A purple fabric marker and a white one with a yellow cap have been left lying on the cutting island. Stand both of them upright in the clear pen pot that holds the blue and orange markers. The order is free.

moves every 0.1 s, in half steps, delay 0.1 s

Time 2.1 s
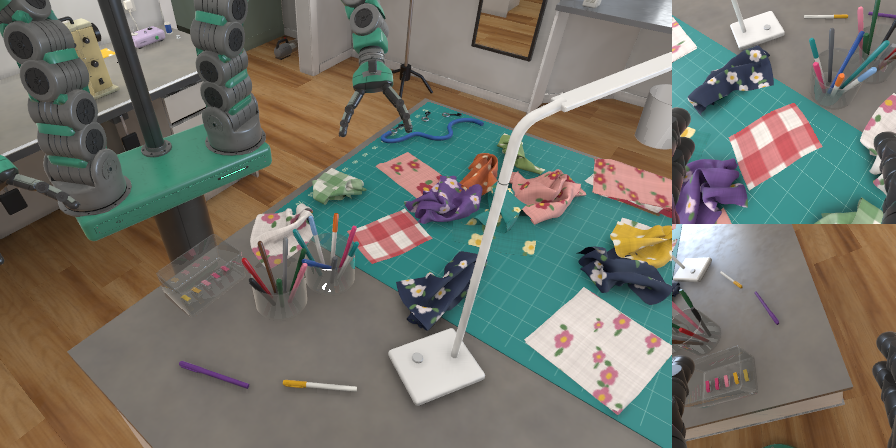C542 R367637400562566457428527436126t500425646i512574647m488574647e308558481 L520641487504568427401511505126t500575645i512426647m488426647e480570583

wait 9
L499500499t500499500i500501500m500501500
L496500490503502500500t500494500i500506500m500506500
L492500474503506500500t500488500i500512500m500512500
L485498449506512500500t500488500i500512500m500512500
L475498427510516499500t500490500i500511500m500511500
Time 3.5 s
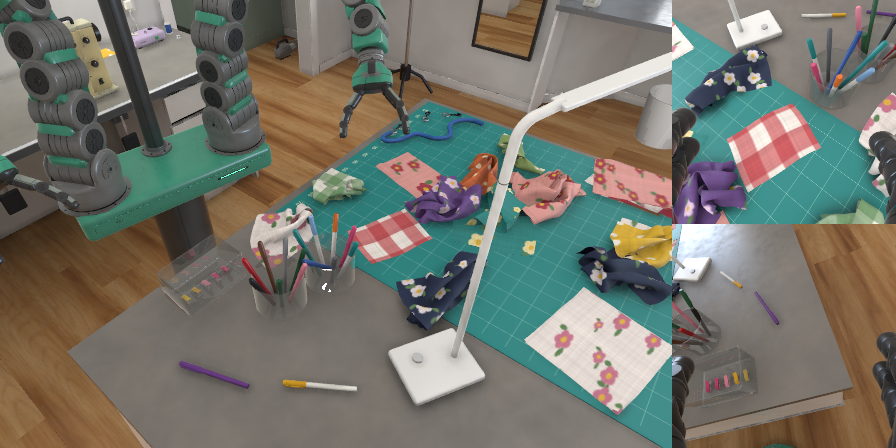C542 R367637400562566457428527436126t500425646i512574647m488574647e308558481 L519641484503569428401511507120t500569646i512432647m488432647e481569581

L467500407513520499500t500493500i500511500m500511500
L462502393513522499500t500495500i500511500m500511500
L464502389511524498500t500495500i500511500m500511500
L462502390510526499500t500494499i500511498m500511498
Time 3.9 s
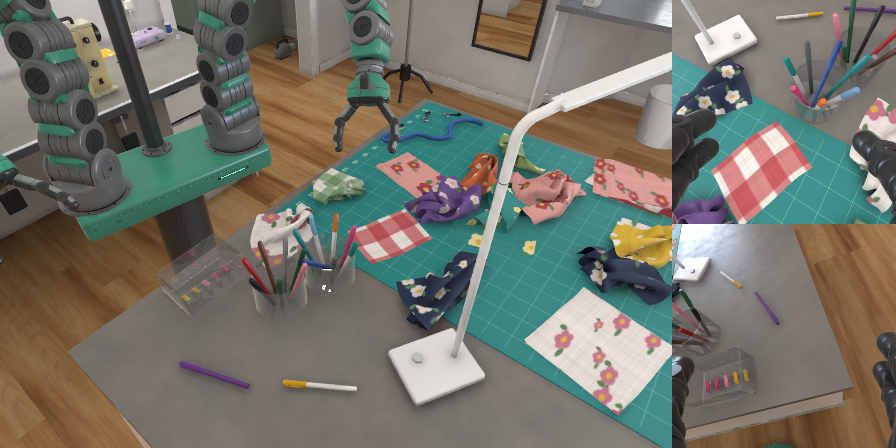C542 R367637400562566457428527436126t500425646i512574647m488574647e308558481 L513641466493576435403510523095t500558646i512446647m488446647e484565560

L464504389509528497500t500493500i500511494m500511494
L459508390509528497500t500492500i500512489m500512489
L462510390507528496500t500491499i500513486m500513486
L462512393507528496500t500491496i500511489m500511489
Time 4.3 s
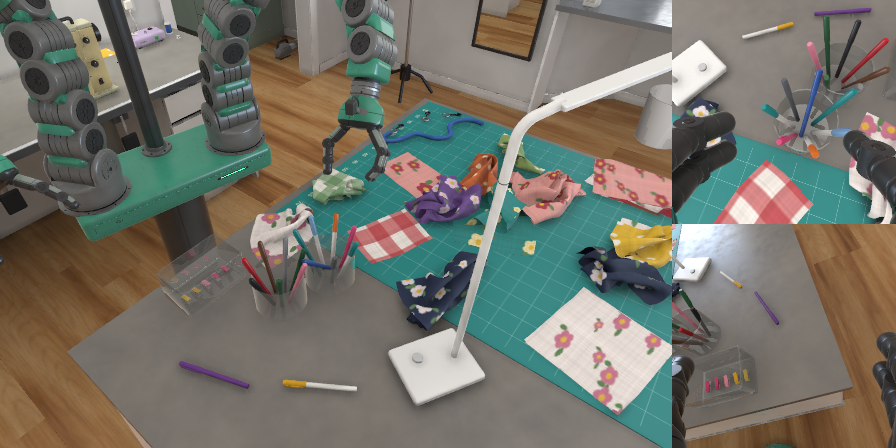C542 R367637400562566457428527436126t500425646i512574647m488574647e308558481 L504642443481581444410509543074t500551646i512460642m488460642e487565533

L462516393507530493500t500491492i500511494m500511494
L462516393507532493500t500491489i500510498m500510498
L466522394506532492500t500488487
L466524394503532489500t500489491i500506500m500506500
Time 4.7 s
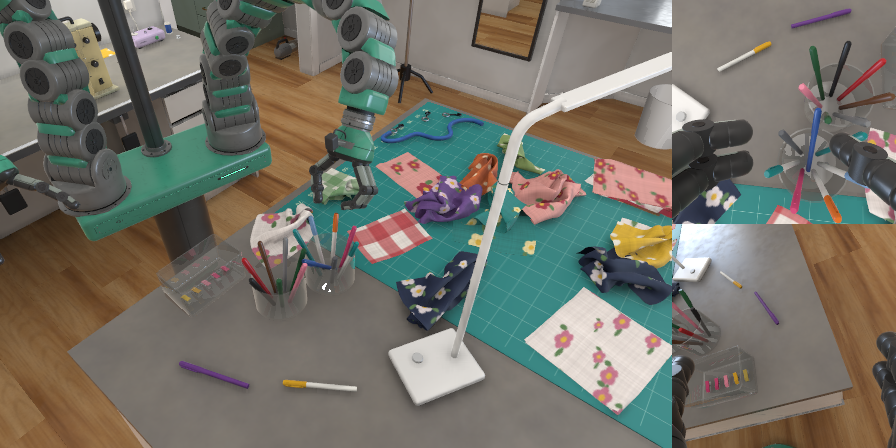C542 R367637400562566457427527436126t500425646i512574647m488574647e308558482 L496645420472585455423508563048t500539639i512474631m488474631e485570505

L466528397502532487500t500492495i500505500m500505500
L466534403503532486500t500494499
L469538409503530483500t500495500
L470540410501530480500t500493500
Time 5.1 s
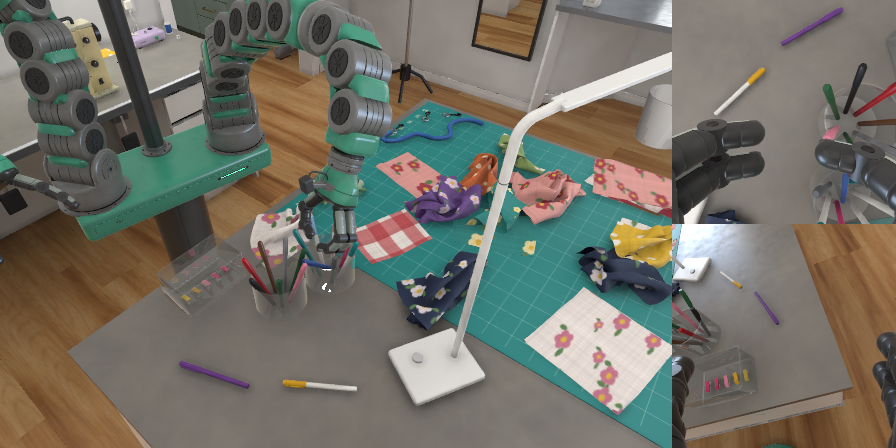C542 R367637400562566457427527436126t500425646i512574647m488574647e308558482 L488650399469589466441510580030t500528630i512481631m488481631e479581477

L471546417501532477500t500494500e467560410
L473554421501532475500t500499500
L475564430502532470500t500500499
L477568434502530468500t500499499i500501499m500501499
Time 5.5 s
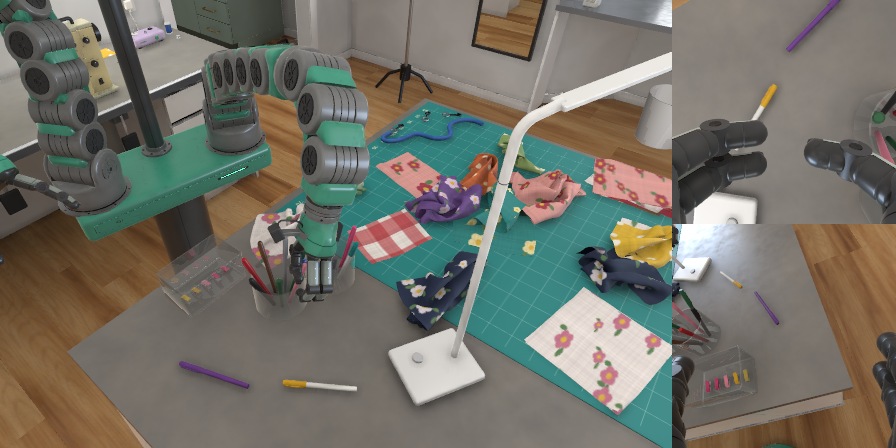C542 R367637400562566457427527436126t500425646i512574647m488574647e308558482 L482660381476594475464516592023t500522630i512481631m488481631e472596456

L482576446505528465500t500496498i500503498m500503498
L487584454507526463500t500497500i500500499m500500499
L491590464508526465500i500499501m500499501
L494590473508522465500t500500501e440548466
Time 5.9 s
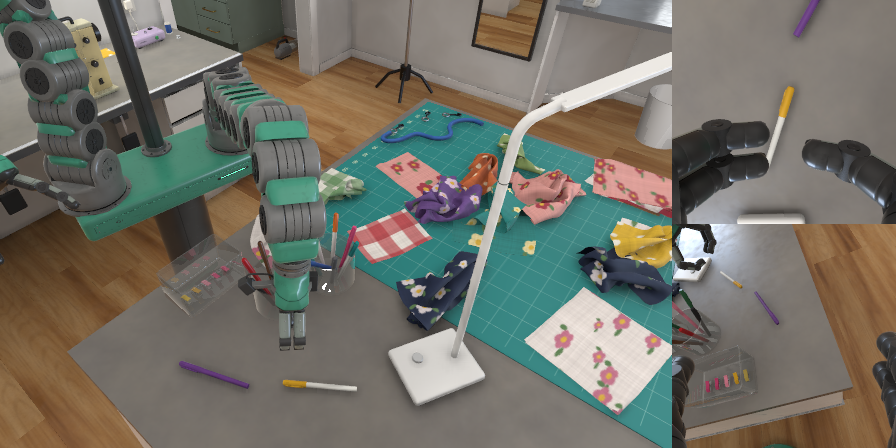C542 R367637400562566457428527436126t500425646i512574647m488574647e308558481 L477676369495598483490517598019t500520628i512483630m488483630e462614441

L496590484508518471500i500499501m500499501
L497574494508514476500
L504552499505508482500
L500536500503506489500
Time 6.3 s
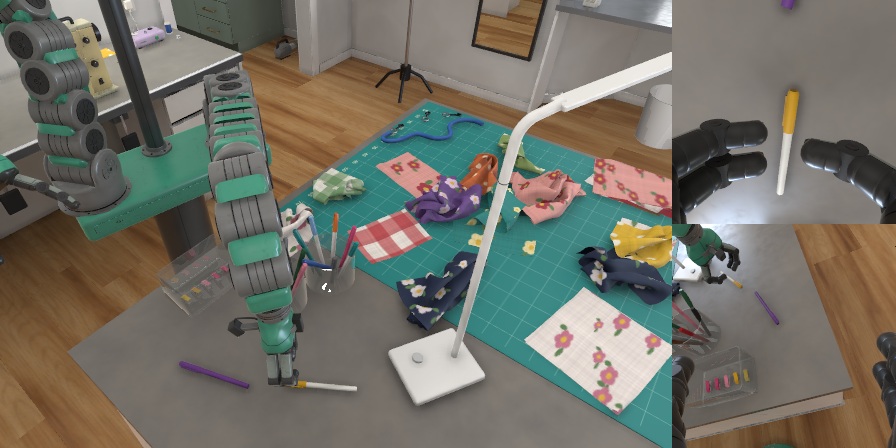C542 R367637400562566457428527436126t500425646i512574647m488574647e308558481 L476694365513598488507511599021t500519629i512482631m488482631e452624435

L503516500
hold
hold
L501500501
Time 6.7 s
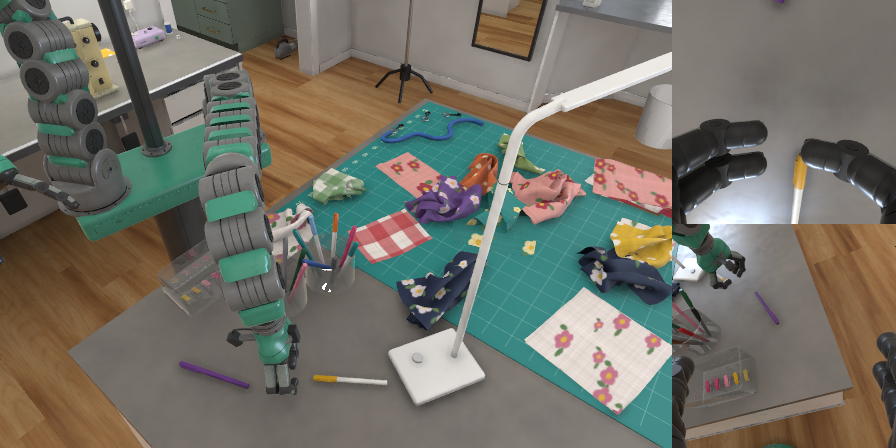C542 R367637400562566457428527436126t500425646i512574647m488574647e308558481 L476699365518598489510509599021t500519629i512482631m488482631e450626434

hold
L507500502
L514498503
L530498505501498499500
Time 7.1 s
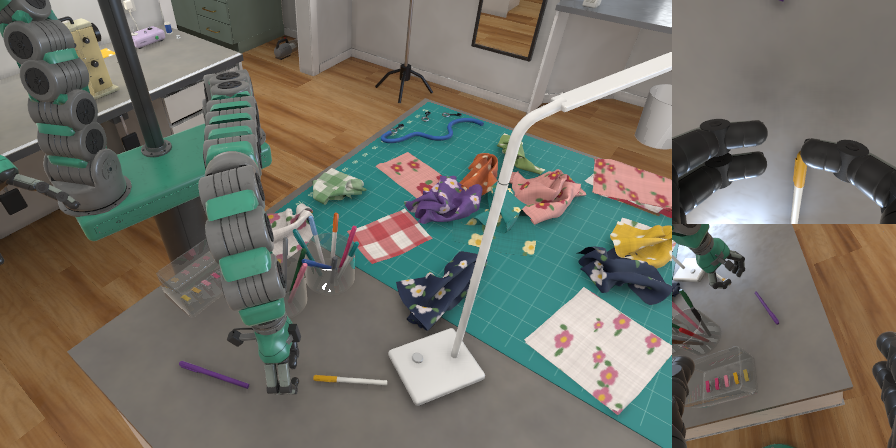C542 R367637400562566457428527436126t500425646i512574647m488574647e308558481 L477698365518598489510509599021t500519629i512482631m488482631e450625434

L544496508
L551500507500498500500
L548502507
L537504507
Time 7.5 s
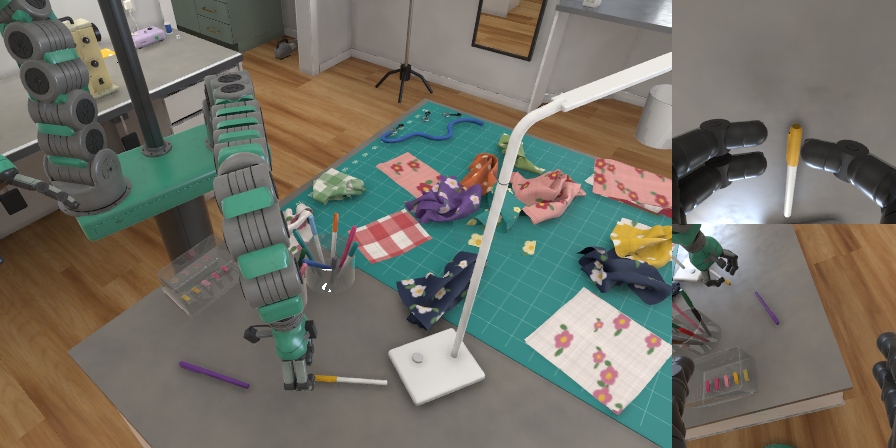C542 R367637400562566457428527436126t500425646i512574647m488574647e308558481 L486698367518598490509509599021t500519629i512482631m488482631e457629435

L524502505
L513502502
hold
L500502500
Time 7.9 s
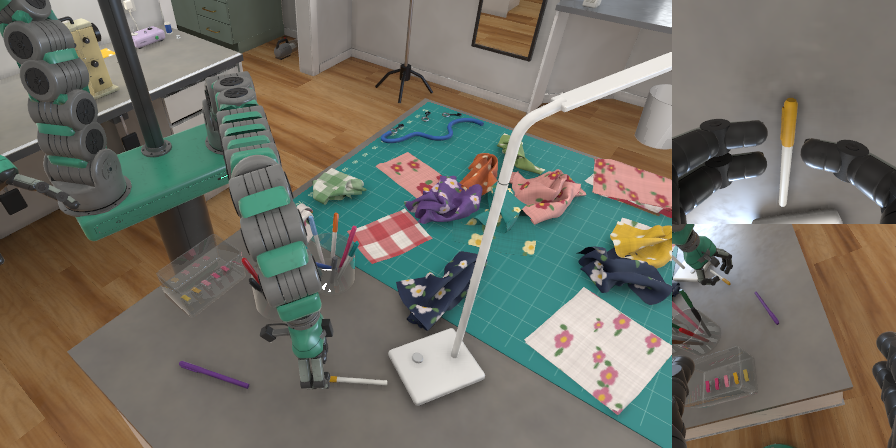C542 R367637400562566457428527436126t500425646i512574647m488574647e308558481 L490698368518598490509509599021t500519629i512482631m488482631e459631435

hold
hold
L500504500
L500508500
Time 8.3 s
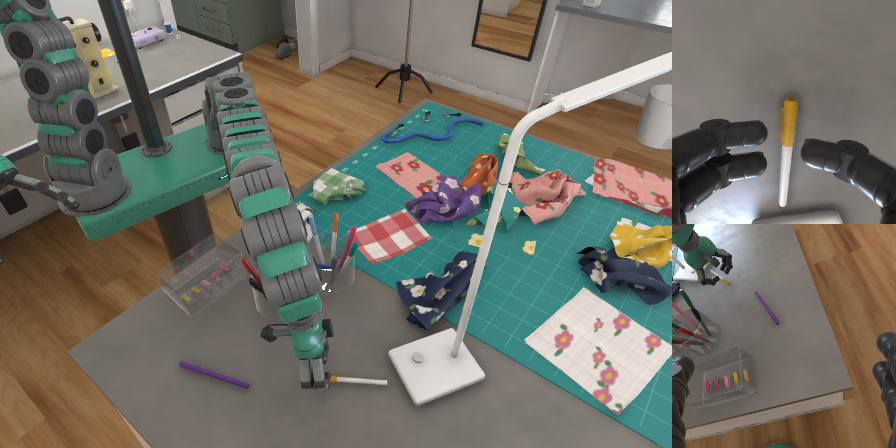C542 R367637400562566457428527436126t500425646i512574647m488574647e308558481 L490698368518598490509509599021t500519629i512482631m488482631e459631435

L500510500
L499510501
L499510501
L500510500
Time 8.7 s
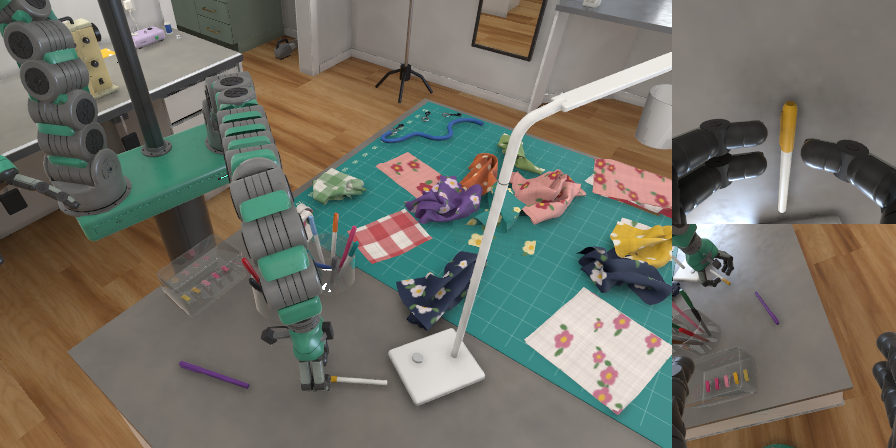C542 R367637400562566457428527436126t500425646i512574647m488574647e308558481 L490701368518598490509508599021t500519629i512482631m488482631e459631435

L501510499
L500510500
L500510500
L500510500
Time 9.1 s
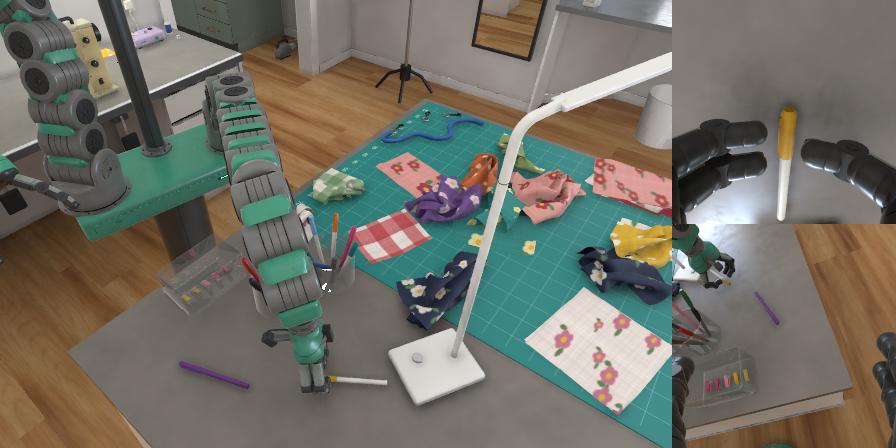C542 R367637400562566457428527436126t500425646i512574647m488574647e308558481 L490703368518598490509508599021t500519629i512482631m488482631e459631435

L500510500
L500510500
L500510500
L500510500
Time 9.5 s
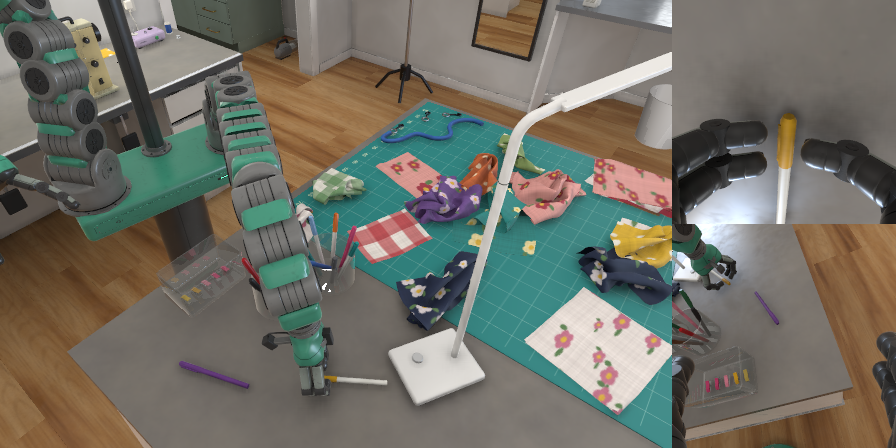C542 R367637400562566457428527436126t500425646i512574647m488574647e308558481 L490705368518598490509508599021t500519629i512482631m488482631e459632435

L500510500
L500508500
L500508500
L500508500
